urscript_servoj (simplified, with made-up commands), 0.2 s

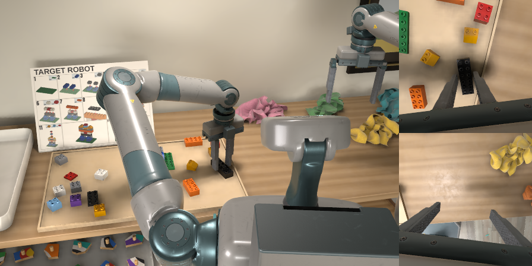R joints 134 29 -121 71 -53 97 -146, 654 -261 259, 0 0 -100, 0 -100 0, 128. L joints 119 29 -118 102 113 -73 96, 593 139 35, 0 0 -100, 53 -85 0, 40. Torso joints 447. Base. Camera -571 167 859, 85 3 -52, 5 -100 1
right: servoj([2.3447, 0.5097, -2.1134, 1.2477, -0.9191, 1.6895, -2.5498])
right: rq_move(0)
left: servoj([2.0838, 0.4980, -2.0563, 1.7835, 1.9735, -1.2787, 1.6768])
left: rq_move(175)
set_torso([0.447])
set_base([0.000, 0.000, 0.0000])

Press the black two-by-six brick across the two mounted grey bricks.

right: servoj([2.3451, 0.5101, -2.1134, 1.2485, -0.9191, 1.6894, -2.5494])
left: servoj([2.0735, 0.4981, -2.0604, 1.7881, 1.9614, -1.2694, 1.6774])
left: rq_move(187)
set_base([0.000, 0.000, -0.0001])
